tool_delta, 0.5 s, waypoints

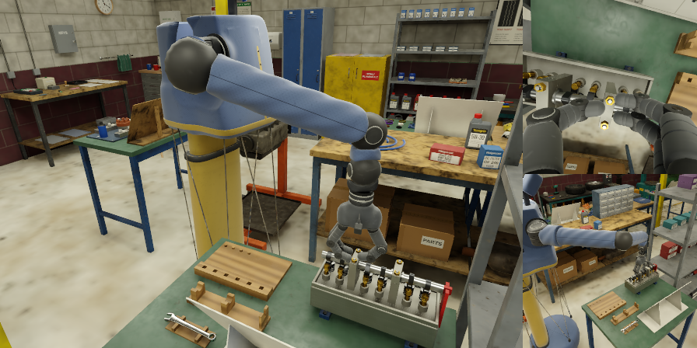R 244 588 745, 0 100 -1, -94 0 35, 13, tips 0 -19 158, 15 17 160, -15 16 160. Camera 763, -1 41 91, 100 2 0

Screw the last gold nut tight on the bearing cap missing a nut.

R504506501501499389492t500505500i500495500m500495500
